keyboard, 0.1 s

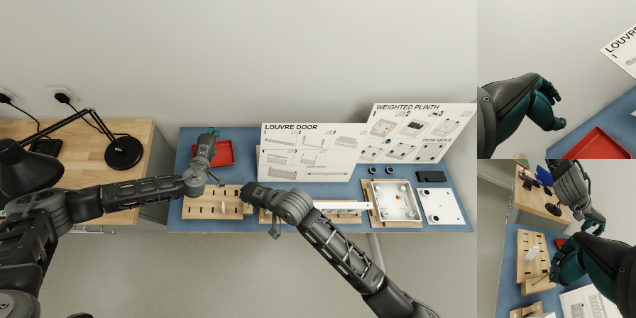R 39 724 147, -5 100 2, -82 -5 58, 14, tips 14 31 124, 22 60 126, 3 59 126, -10 43 56. L -92 709 371, 8 82 56, -12 57 -81, 38, tips 15 -20 124, 24 -73 126, 6 -73 125, -10 -40 66. Base. Head 16 67. Camera 1731, 0 92 39, 100 0 0

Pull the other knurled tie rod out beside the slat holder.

R> f2 x14
